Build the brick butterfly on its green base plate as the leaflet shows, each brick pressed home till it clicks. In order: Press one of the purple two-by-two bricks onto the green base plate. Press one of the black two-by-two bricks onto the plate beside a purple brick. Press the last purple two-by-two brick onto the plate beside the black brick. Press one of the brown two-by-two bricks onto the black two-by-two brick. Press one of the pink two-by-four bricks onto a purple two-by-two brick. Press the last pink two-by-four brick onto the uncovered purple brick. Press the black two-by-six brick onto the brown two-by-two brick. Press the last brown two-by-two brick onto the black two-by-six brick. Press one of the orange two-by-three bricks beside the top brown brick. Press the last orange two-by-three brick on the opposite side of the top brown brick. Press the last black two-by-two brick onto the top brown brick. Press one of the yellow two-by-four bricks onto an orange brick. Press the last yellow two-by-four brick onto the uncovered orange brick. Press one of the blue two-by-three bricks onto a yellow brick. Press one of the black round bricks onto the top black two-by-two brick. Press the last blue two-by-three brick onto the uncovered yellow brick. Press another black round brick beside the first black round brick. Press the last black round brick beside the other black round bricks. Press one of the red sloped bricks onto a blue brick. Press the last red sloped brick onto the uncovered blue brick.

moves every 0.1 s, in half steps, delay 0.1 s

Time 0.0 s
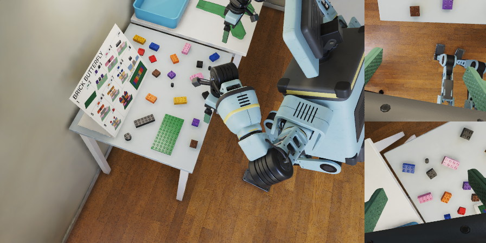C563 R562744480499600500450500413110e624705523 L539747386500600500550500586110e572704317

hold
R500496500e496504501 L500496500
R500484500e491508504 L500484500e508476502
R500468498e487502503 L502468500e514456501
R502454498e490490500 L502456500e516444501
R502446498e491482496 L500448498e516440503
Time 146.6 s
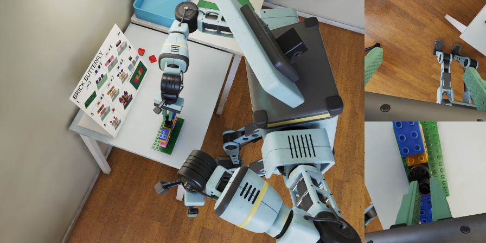C563 R496787397495599484405500532015e514727481 L515717300500600500497500600110e583666264

R500506500
R500510500
R500510500
R500508500
R500510500
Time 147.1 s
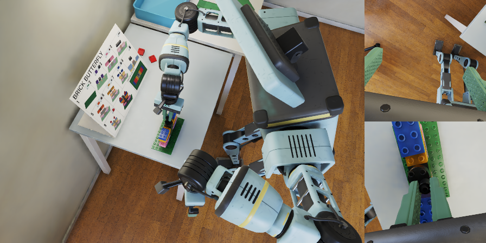C563 R496788397495598483405500532015e514727481 L515717300500600500497500600110e583666264

R500514500
R502518502
hold
hold
R502506500
R500494500
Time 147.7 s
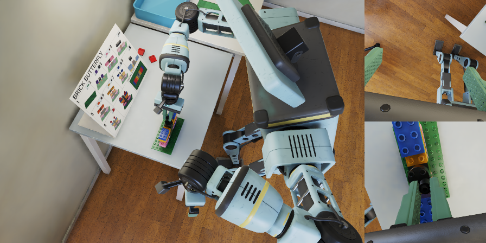C563 R496788397494598483405500532015e514727481 L515717300500600500497500600110e583666264

R500490500
hold
R500500498
R500506498
R500510500
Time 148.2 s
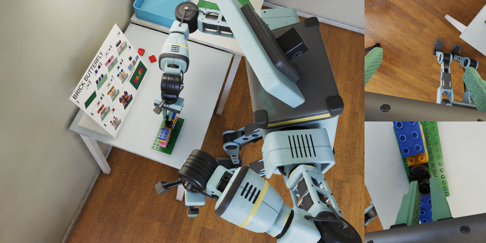C563 R496787396495599484405500532015e514727481 L515717300500600500497500600110e583666264

R500510502
R500508502
R500508502
R500512502
R500512502
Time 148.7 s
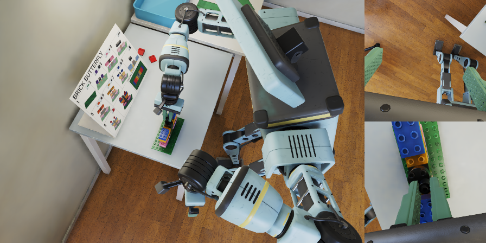C563 R496789396495598483405500532015e514728481 L515717300500600500497500600110e583666264

R502510502
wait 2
R502506502
R500502500
R500500500502500500500
R500500500502500500516
R500500500500500500500
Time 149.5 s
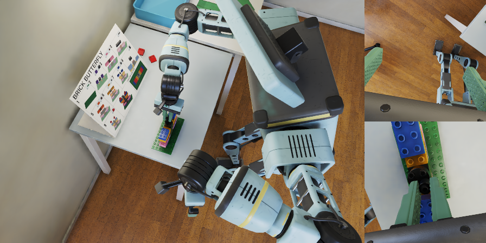C563 R496789396495598483405500532015e514728481 L515717300500600500497500600110e583666264

hold
hold
R500496502
R501476504
R501456515
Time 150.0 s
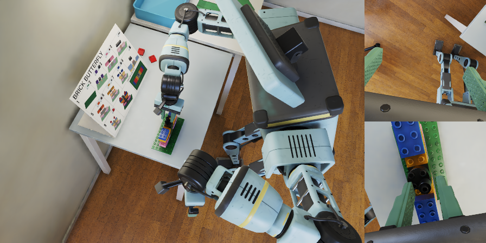C563 R496789397495598483405500532031e514728481 L515717300500600500497500600110e583666264

R503474554504504499500e515476544
R506506595507508497503e531488574
R506526614507510497500e541502585
R508536614507510495500e547506584
R509542610509510496500
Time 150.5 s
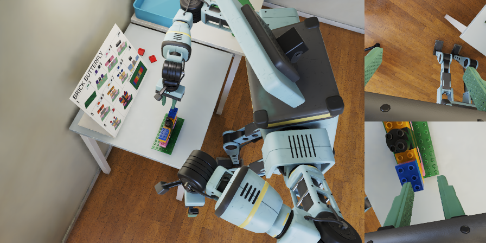C563 R497785411495599487406500535034e520724495 L515717300500600500497500600110e583666264

R507544608509510496500
R507548608509510496500
R507552608507510497500
R508556604507510497500
R508558596509510496500
